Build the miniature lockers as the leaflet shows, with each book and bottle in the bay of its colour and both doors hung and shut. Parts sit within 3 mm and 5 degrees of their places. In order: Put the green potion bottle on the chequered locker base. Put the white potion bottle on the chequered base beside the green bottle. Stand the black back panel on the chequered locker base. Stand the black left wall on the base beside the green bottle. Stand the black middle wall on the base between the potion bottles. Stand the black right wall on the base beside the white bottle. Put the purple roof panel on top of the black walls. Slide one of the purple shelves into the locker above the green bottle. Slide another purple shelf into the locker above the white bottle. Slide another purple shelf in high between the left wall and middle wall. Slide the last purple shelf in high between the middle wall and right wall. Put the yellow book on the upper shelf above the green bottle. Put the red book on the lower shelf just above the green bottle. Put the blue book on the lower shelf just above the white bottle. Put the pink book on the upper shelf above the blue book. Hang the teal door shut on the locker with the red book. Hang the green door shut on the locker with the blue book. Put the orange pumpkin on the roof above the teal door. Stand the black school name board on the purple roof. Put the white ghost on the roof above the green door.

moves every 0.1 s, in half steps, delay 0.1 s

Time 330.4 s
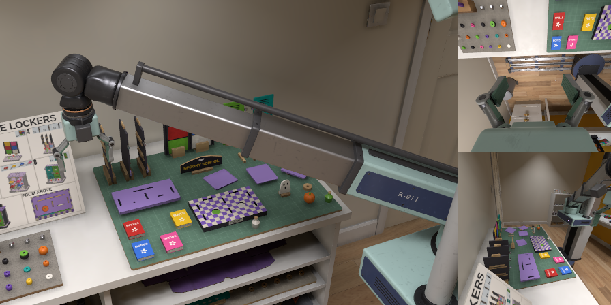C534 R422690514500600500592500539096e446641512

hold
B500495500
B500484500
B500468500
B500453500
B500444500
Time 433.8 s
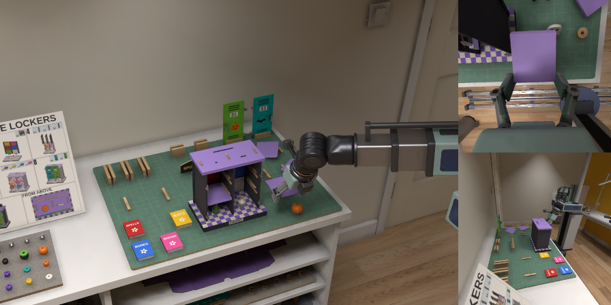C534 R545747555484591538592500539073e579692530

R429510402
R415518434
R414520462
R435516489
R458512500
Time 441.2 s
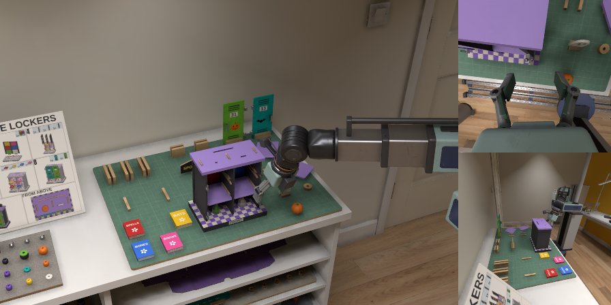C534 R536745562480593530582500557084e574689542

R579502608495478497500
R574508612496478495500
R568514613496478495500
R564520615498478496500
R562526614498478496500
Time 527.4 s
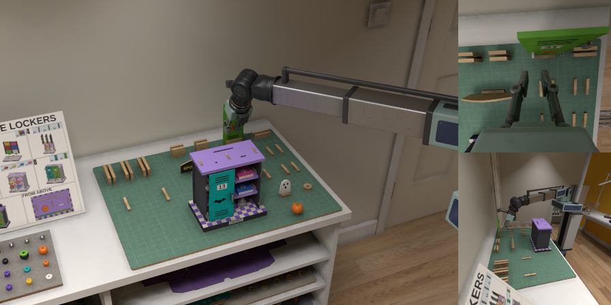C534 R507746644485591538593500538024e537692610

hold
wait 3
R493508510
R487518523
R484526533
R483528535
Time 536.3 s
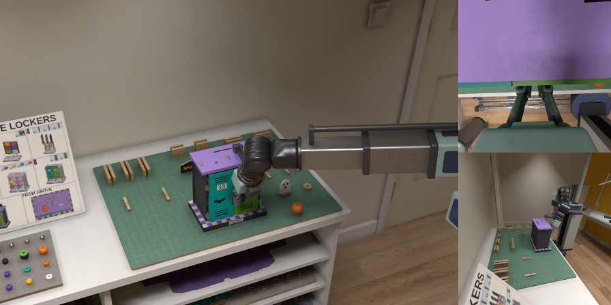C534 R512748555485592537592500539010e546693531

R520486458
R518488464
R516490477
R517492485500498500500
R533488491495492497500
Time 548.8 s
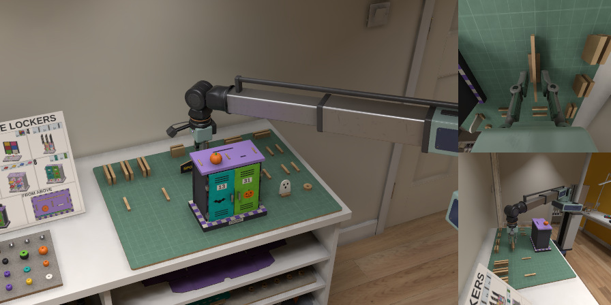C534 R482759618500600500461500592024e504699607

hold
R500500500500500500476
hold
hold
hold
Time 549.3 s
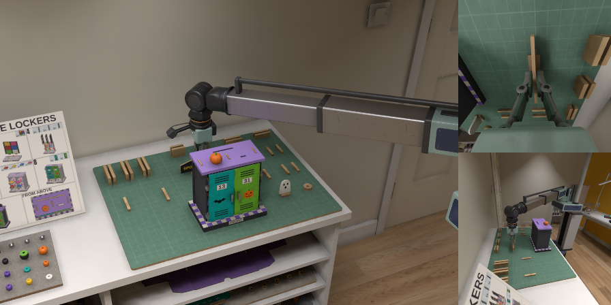C534 R482759618500600500461500592004e504700607

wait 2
R501476498
R502448494
R508416481
R517398465
R525392449
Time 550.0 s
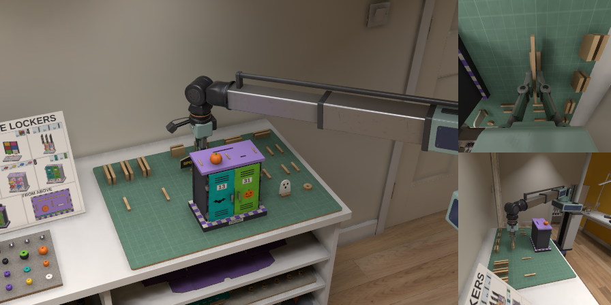C534 R483750616500600500461500592004e506689605

R532390437
R533394431
R534396426
R535400422
R536404416
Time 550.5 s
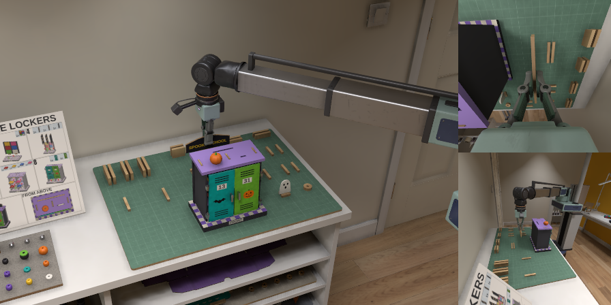C534 R489729604500600500461500592004e512673594

R538412414
R536420413
R532440422
R526458438
R517480458
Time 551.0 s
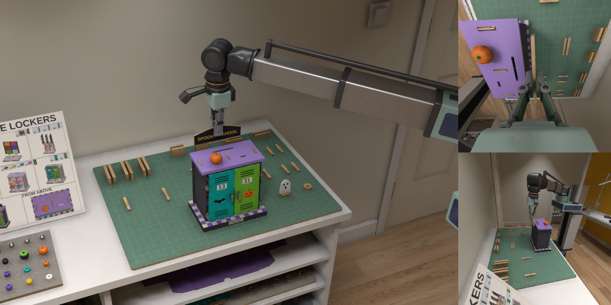C534 R496711586500600500461500592004e520656578

R510490475
R505498482
R506500485
R505502486
R505504489
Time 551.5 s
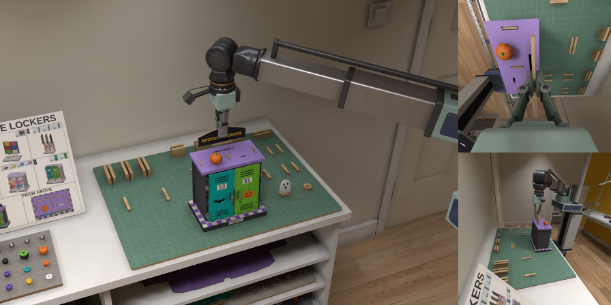C534 R499708579500600500461500592004e522654572

R505508493
R503508495
R502506497
hold
R500502500
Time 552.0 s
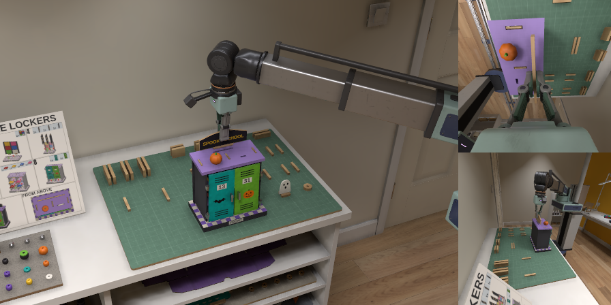C534 R499709577500600500461500592004e523655570

hold
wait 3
R500508500
R498516499498500499500
R498520499
R498518499
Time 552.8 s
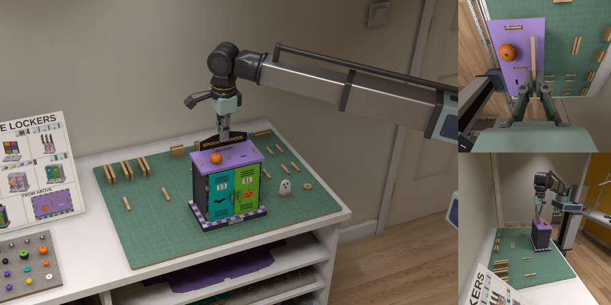C534 R499711577500600499461501592004e523657570

R500516500
R500514500
hold
R500504500
hold
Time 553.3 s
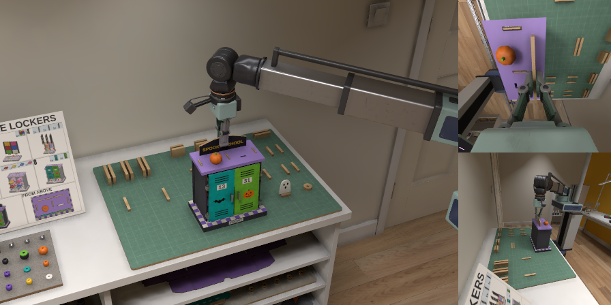C534 R499714577500600499461501592004e523659570

hold
R500502500500500500514
hold
hold
hold
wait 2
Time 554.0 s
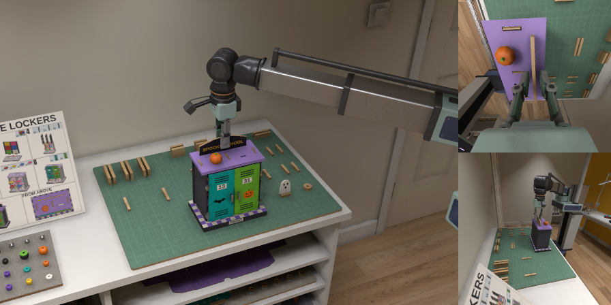C534 R499714577500600499461501592020e523659570

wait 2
R500478500
R500458500
R500444500
R500448500
R502462501
R504476501
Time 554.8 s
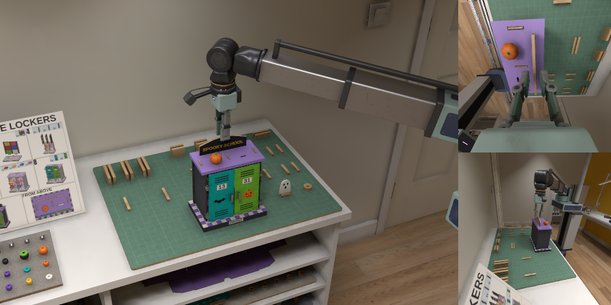C534 R499706577500600499461501592020e523652570

R508486503
R510490502
R514492505
R518492505500500500504
R532494510
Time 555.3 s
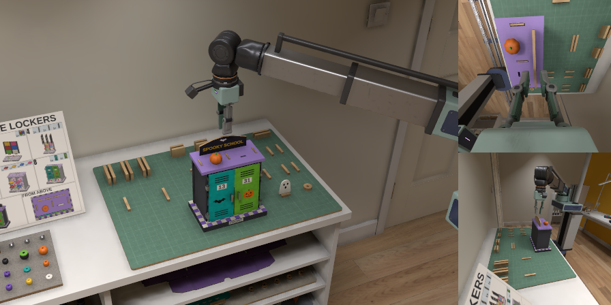C534 R501702578500600499461501592020e525649571

R553500515
R581518520
R601538523502500501500
R607560525
R603574523
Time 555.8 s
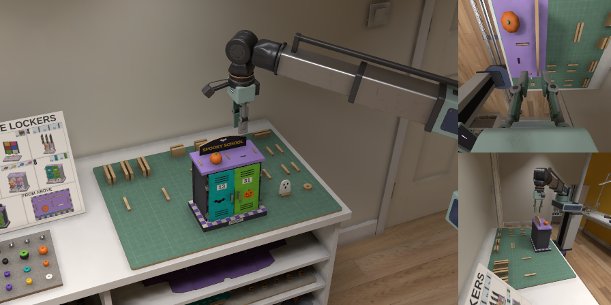C534 R513704581500600499461501592024e537651573

R594586522
R588596520
R580602519
R575608518
R566612517
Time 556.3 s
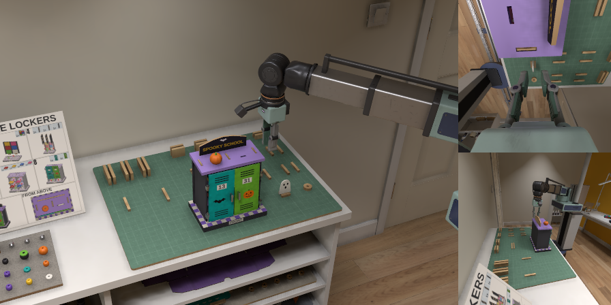C534 R536725586500600499461500592024e560671576

R559612514
R544598511
R529578508
R514546505
R506522502
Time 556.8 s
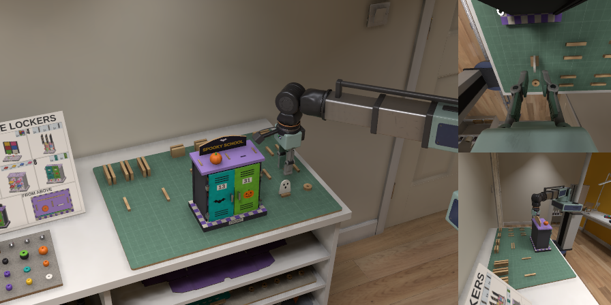C534 R546745588500600499461500592024e568686577

hold
hold
hold
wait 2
R500518500
R500536500
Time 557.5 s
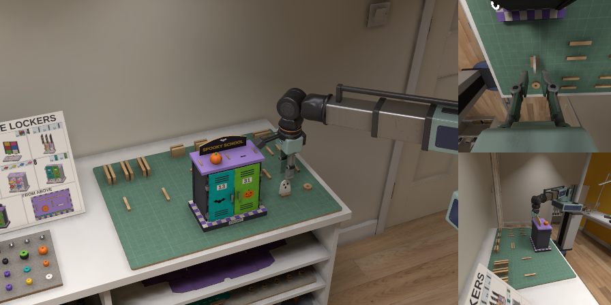C534 R546748588500600500461500592024e569689577

R500550500
R500550500
R500542500
R500532500
R500518500
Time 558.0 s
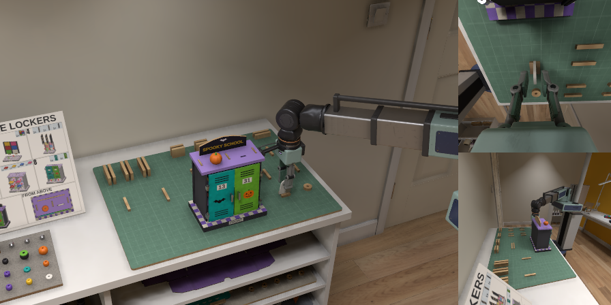C534 R546757588500600500461500592024e569696578

hold
hold
R500500500500500500476
hold
hold
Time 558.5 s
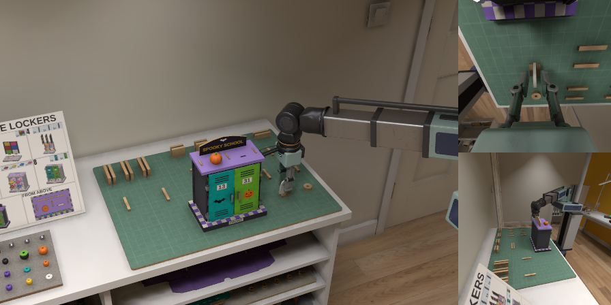C534 R546759588500600500461500592016e569698578

hold
hold
hold
R500476500
R499448497
R494410491
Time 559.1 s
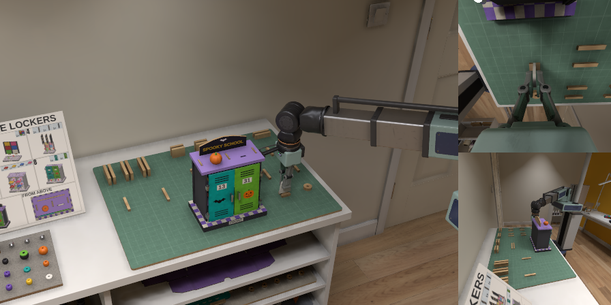C534 R546757588500600500461500592004e569698578

R486388485
R476374478
R469372474
R461374468
R452378467
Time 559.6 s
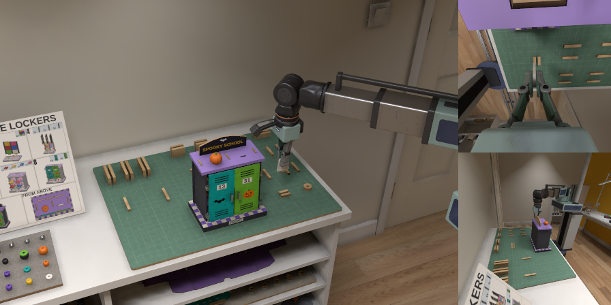C534 R542733584500600500461500592004e566678575

R442384465
R430392461
R416408456
R405426454
R411456460
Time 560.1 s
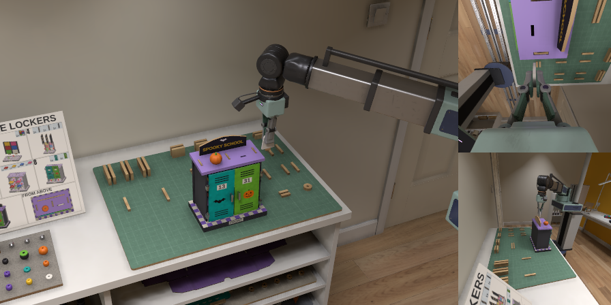C534 R526708576500600500461500592004e549654567

R425482468
R449502479500500500500
R469508486
R481510492
R488510496
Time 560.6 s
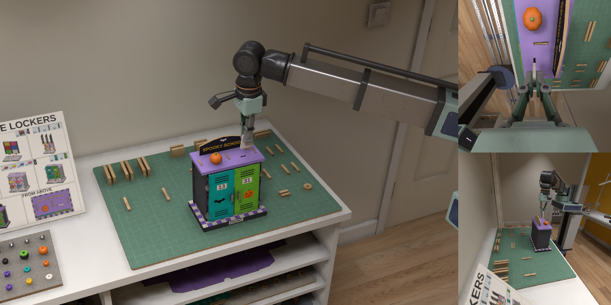C534 R515707571500600500461500592004e538653563

R491514496
R492516497
hold
R498506499
hold
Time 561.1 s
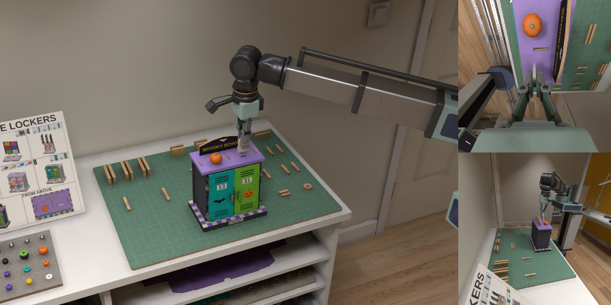C534 R513709570500600500461500592004e537655563

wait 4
R498510499
R498520499
R498526499
R498522499
R498514499499502502500
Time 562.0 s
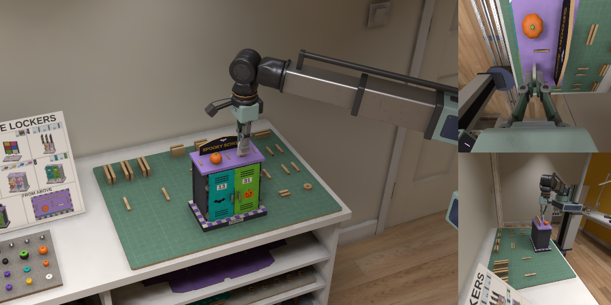C534 R513712570500600500461500592004e537657563

hold
R500502500
hold
hold
R500500500500500500514
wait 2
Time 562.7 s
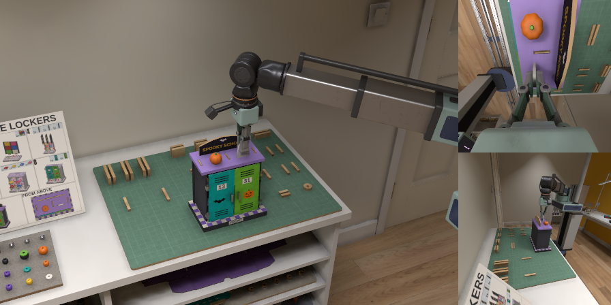C534 R513713570500600499462500592004e537659563

hold
hold
hold
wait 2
R500482500
R501462498
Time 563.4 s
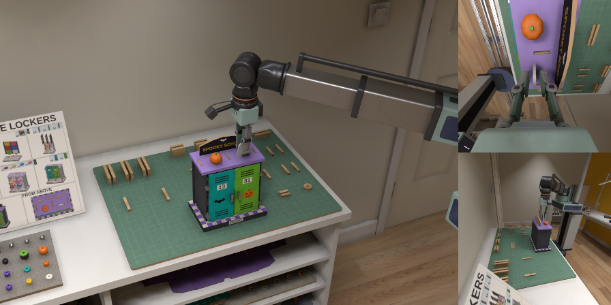C534 R513713570500600499462500592020e537659563

R502442497
R503434492500500500540
R508428481500500500540
R512424469500500500540
R518420459500500500540
